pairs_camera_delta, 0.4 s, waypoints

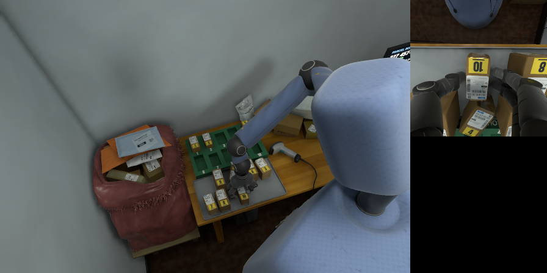R 190 288 1332, 11 63 77, -97 24 -6, 55, tips 0 -39 176, 15 38 178, -15 39 178. Base. Camera 2034, -11 -63 -77

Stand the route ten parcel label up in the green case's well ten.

position x=+0 y=+0 z=+0 rotation rx=-0.5 ry=+0.4 rz=+0.0 grip=-11 thumb thumb_x=+0 thumb_y=+5 thumb_z=+0 index index_x=+0 index_y=-7 index_z=+0 middle middle_x=+0 middle_y=-6 middle_z=+0 | base forward=+0 left=+0 turn_left=+0.0
